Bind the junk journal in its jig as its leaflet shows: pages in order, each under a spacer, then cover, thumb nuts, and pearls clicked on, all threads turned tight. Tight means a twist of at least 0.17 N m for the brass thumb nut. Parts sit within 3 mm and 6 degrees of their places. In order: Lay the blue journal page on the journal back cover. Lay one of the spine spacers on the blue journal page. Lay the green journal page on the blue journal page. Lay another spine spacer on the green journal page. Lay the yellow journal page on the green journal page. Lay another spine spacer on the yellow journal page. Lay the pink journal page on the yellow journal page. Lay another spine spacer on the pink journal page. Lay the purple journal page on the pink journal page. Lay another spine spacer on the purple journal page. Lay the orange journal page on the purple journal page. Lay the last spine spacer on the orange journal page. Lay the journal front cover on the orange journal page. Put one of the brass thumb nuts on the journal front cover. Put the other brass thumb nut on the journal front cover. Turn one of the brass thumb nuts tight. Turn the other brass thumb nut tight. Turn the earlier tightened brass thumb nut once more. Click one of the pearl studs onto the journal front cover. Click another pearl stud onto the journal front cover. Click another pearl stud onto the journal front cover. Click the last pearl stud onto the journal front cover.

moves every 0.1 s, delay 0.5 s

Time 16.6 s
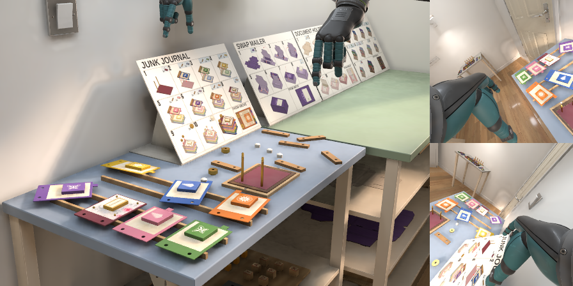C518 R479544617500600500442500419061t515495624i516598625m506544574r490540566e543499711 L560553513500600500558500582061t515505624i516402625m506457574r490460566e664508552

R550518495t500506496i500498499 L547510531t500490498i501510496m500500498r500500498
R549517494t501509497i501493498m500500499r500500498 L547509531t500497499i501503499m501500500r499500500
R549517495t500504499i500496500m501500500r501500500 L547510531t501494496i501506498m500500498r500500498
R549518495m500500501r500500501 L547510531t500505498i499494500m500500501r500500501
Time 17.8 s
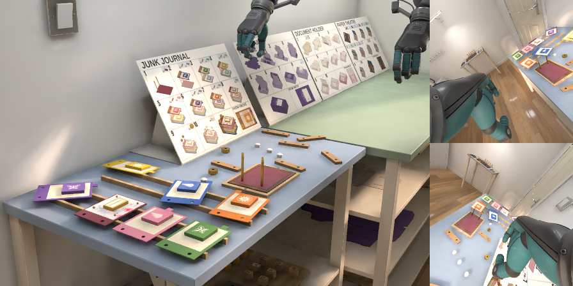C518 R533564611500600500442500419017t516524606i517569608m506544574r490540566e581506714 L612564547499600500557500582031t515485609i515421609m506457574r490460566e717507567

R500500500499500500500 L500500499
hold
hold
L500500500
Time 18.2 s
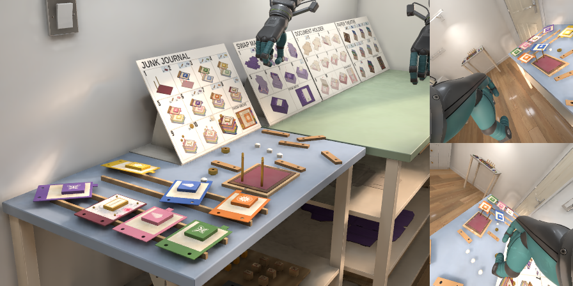C518 R544567610500600500442500419016t517525606i517569607m506543574r490540566e590505713 L623566553499600500557500582032t515485609i515421609m506456574r490460566e727501569

B501500498
B502500494
B505500488
B508500482
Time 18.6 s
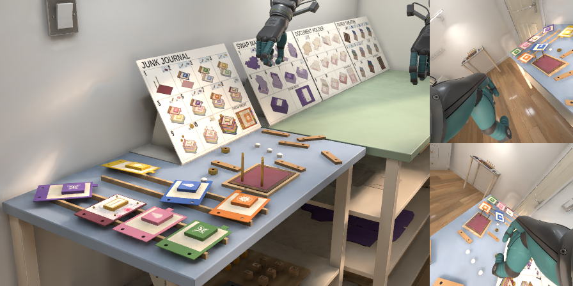C518 R544567610500600499442499419016t517525606i517569607m506544574r490540566e590505713 L622566553500600500557500582032t515485609i515421609m506456574r490460566e728500570

B511500475
B514500469
B517501463
B520502457
B523503451
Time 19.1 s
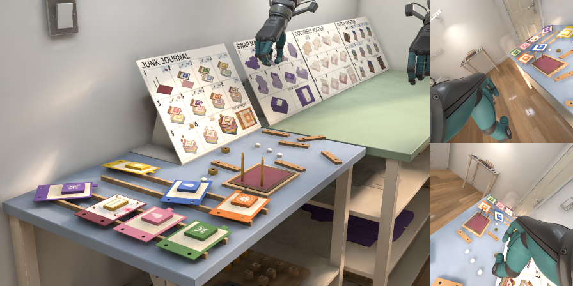C518 R543567611500600499441500419016t517525606i517569607m506544574r490540566e590505714 L621566553500600500559500581032t515485609i515421609m506456574r490460566e726500567

B527503446
B531505441
B534507437
B537510432
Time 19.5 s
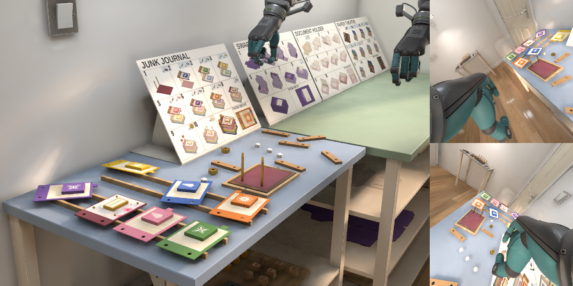C518 R538567614500600499434499425016t517525606i517569607m506544574r490540566e594505712 L610566550500600500565500576032t515485609i515421609m506456574r490460566e717500555

B540512428
B542515424
B544519421
B546523418
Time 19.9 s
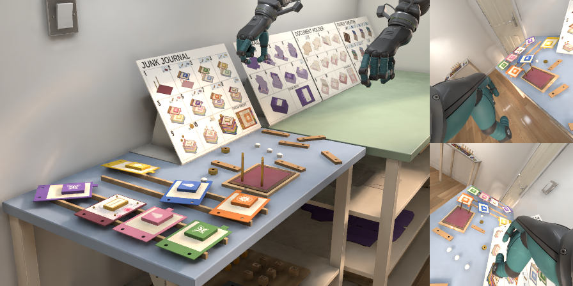C518 R529567619500600499424499435016t517525606i517569607m506544574r490540566e600505708 L592566545500600500576500565032t515485609i515421609m506456574r490460566e698500535

B548526415
B549530413
B548535411
B546539410
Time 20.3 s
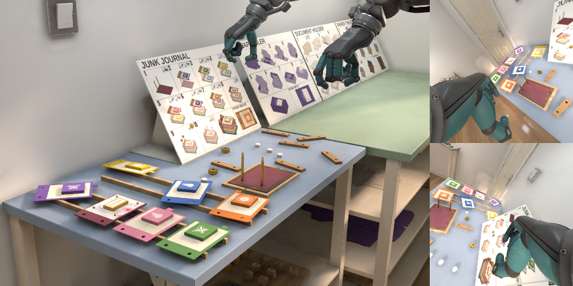C518 R521567624500600499412499452016t517525606i517569607m506544574r490540566e608504698 L567566539500600500587500549032t515485609i515421609m506456574r490460566e669500508

B544542409
R500500500501500500500 B542545409
B539548409
B536550409
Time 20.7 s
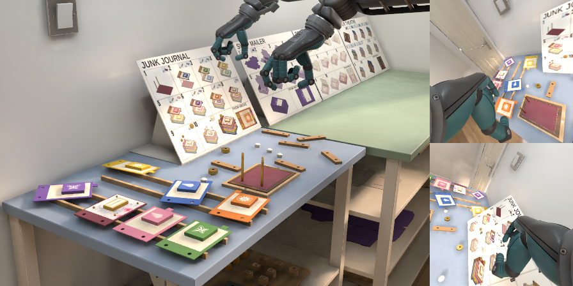C518 R514567628500600499403499474016t517525606i517569607m506544574r490540566e616504679 L539566535500600500596500527032t515485609i515421609m506456574r490460566e630500480

B532551410
B527552412
B522551414
B519550416
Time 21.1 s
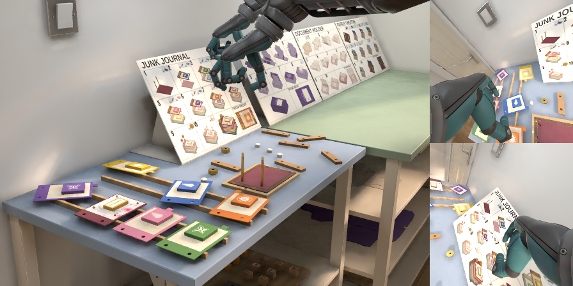C518 R512567629500600499400500500016t517525606i517569607m506544574r490540566e623505652 L512566532500600500600500501032t515485609i515421609m506456574r490460566e586500456

B515548418
B511545422
B508542426
B505539429
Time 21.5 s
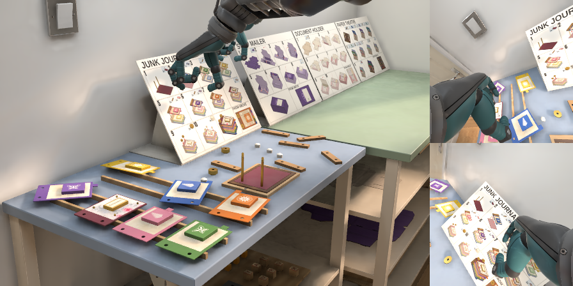C518 R515567626499600500403500525016t517525606i517569607m506544574r490540566e628505619 L489566532500600500597500476032t515485609i515421609m506456574r490460566e542500440

B503537433
B501533438
B499529443
B498525448
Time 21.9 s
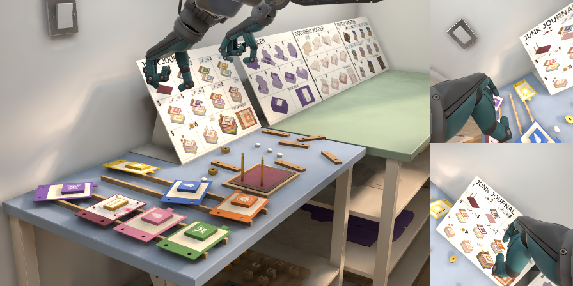C518 R521567620499600500412500547016t517525606i517569607m506544574r490540566e630505588 L475566535500600500589500454032t515485609i515421609m506456574r490460566e505500433

B498522453
B497518459
B497515465
B498512471
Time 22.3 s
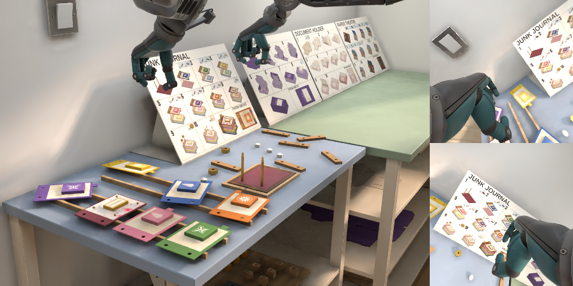C518 R529567614499600500422499563016t517525606i517569607m506544574r490540566e630505561 L468566539500600500578500437032t515485609i515421609m506456574r490460566e478500433

B498510477
B498507484
B499504490
hold
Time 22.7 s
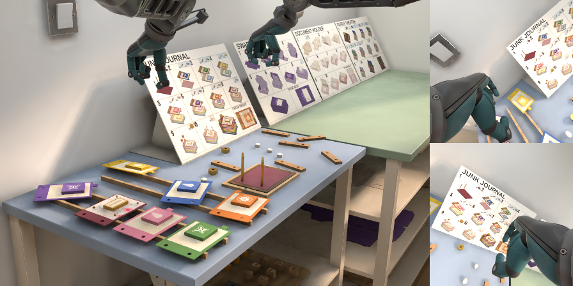C518 R537567608499600500432499573016t517525606i517569607m506544574r490540566e630505542 L466566543500600500569500427032t515485609i515421609m506456574r490460566e461500436

hold
hold
hold
R500501500 L500501500
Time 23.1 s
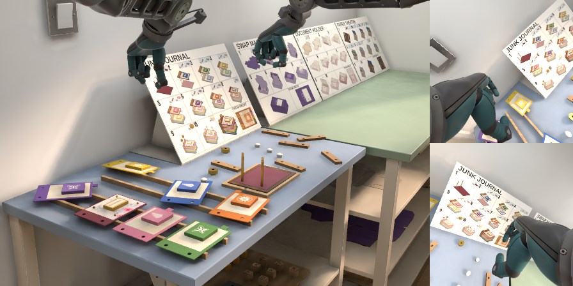C518 R541567605500600500437500578016t517525606i517569607m506544574r490540566e629505533 L466566544501600500564500423032t515485609i515421609m506456574r490460566e453500439

R500505500e500505500 L500505500e500505500
R500512500e500512500 L500512500e500512500
R500519500e500519500 L500519500e500519500
R500525500e499522500 L500525500e501522500
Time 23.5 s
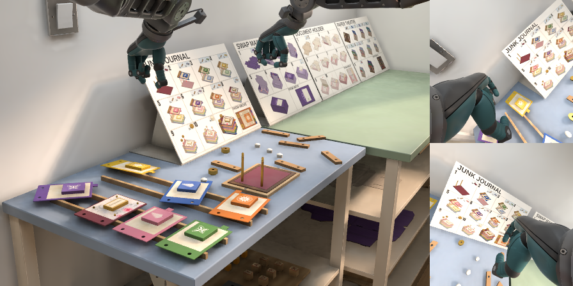C518 R542567605500600500438500578016t517525606i517569607m506544574r490540566e629505532 L466566545501600500563500422032t515485609i515421609m506456574r490460566e452500439

R500527500e499523500 L500527500e502523500
R500524500e500522500 L501524500e501523500
R500522500e500522500 L500522500e500522500
R500521500e500522500 L500521500e499522500
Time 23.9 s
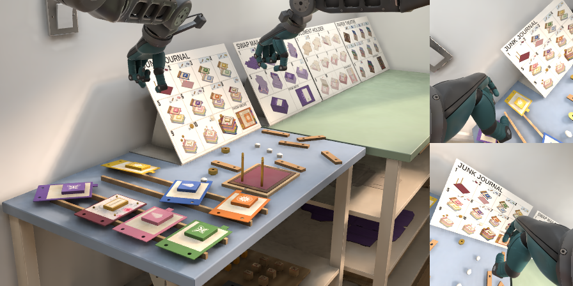C518 R542571605500600500438500578016t517525606i517569607m506544574r490540566e629507532 L466569545501600500563500422032t515485609i515421609m506456574r490460566e452502439

R500522500e500522500 L500522500e500522500
R500522500e500522500 L500522501e500522500
R500522500e500522500 L500521501e500522500
R500518500e501522500 L500517500e499521500
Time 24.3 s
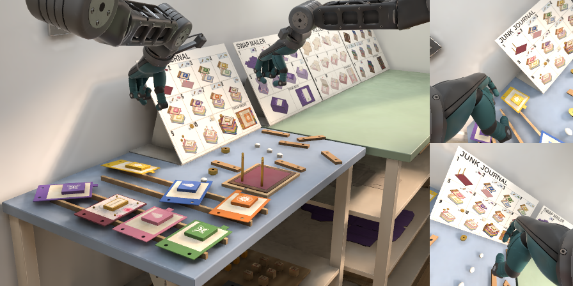C518 R542581605500600500438500578016t517525606i517569607m506544574r490540566e628516532 L466580545501600500563500422032t515485609i515421609m506456574r490460566e453512439

R500510500e501517500 L500510500e498516499
hold
R500500500
hold
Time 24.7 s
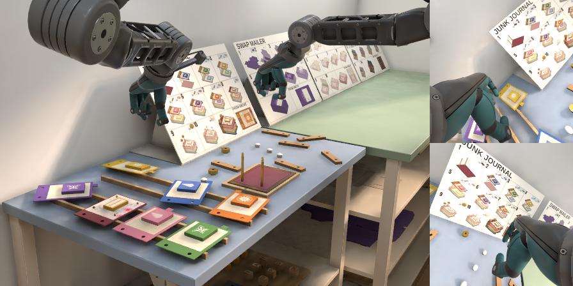C518 R542590605500600500438500578016t517525606i517569607m506544574r490540566e628525532 L466589545501600500563500422032t515485609i515421609m506456574r490460566e453521439

hold
hold
R498502497500496500500 L504505497500497500500
R496505495500492500500 L508510494500493500500
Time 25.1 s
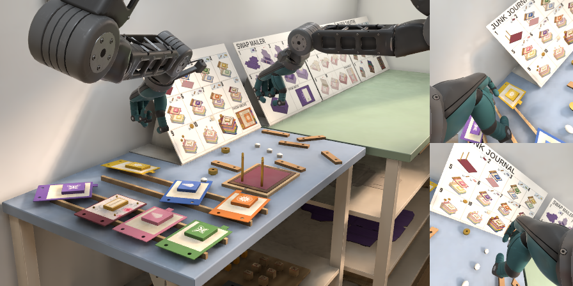C518 R542594605500600500438500578016t517525606i517569607m506544574r490540566e629532532 L466592545501600500563500422032t515485609i515421609m506456574r490460566e452527439

R494508492500488500500 L513516490500489500500
R492509490500486500500 L515518488500486500500
R490510487500483500500 L518522486500484500500
R490511486500481500500 L520524486500483500500
R489512486500479500500 L521525485500482500500
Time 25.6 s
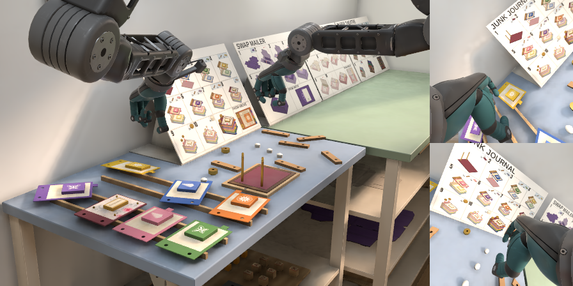C518 R541594604500600500436500577016t517525606i517569607m506544574r490540566e629531532 L466593545500600500564500423032t515485609i515421609m506456574r490460566e453527439

R488512486499479500500 L521525484500481500500e532509502
R488512486499480500500 L521525484500482500500
R489512486499480500500 L520524485500482501500
R490512485500480500500 L518521486500484501500
